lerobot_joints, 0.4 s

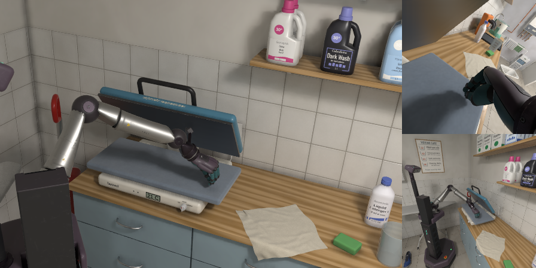R joints 46 47 -49 82 24 25 36, 154 -646 130, 13 -19 -97, -55 -83 9, 0, tips 13 43 123, 22 51 126, 4 51 125, -13 51 122, -28 53 109. Torso joints 679. Camera -1284 39 1134, 82 -36 -45, -38 -92 5
{"j1.pos": 46.4, "j2.pos": 47.0, "j3.pos": -49.4, "j4.pos": 82.3, "j5.pos": 24.1, "j6.pos": 24.9, "j7.pos": 35.5, "grip.pos": 0, "thumb_x.pos": 13.3, "thumb_y.pos": 43.2, "thumb_z.pos": 122.9, "index_x.pos": 21.9, "index_y.pos": 51.2, "index_z.pos": 125.8, "middle_x.pos": 3.7, "middle_y.pos": 50.7, "middle_z.pos": 125.4, "ring_x.pos": -12.7, "ring_y.pos": 50.6, "ring_z.pos": 122.0, "little_x.pos": -28.0, "little_y.pos": 53.2, "little_z.pos": 109.3, "t1.pos": 678.7}

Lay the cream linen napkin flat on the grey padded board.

{"j1.pos": 55.0, "j2.pos": 47.3, "j3.pos": -44.1, "j4.pos": 77.4, "j5.pos": 24.5, "j6.pos": 26.6, "j7.pos": 28.7, "grip.pos": 25, "thumb_x.pos": 13.3, "thumb_y.pos": 21.1, "thumb_z.pos": 124.0, "index_x.pos": 23.9, "index_y.pos": 72.3, "index_z.pos": 126.8, "middle_x.pos": 2.7, "middle_y.pos": 66.8, "middle_z.pos": 126.4, "ring_x.pos": -12.7, "ring_y.pos": 66.9, "ring_z.pos": 123.0, "little_x.pos": -28.0, "little_y.pos": 71.4, "little_z.pos": 110.3, "t1.pos": 678.7}
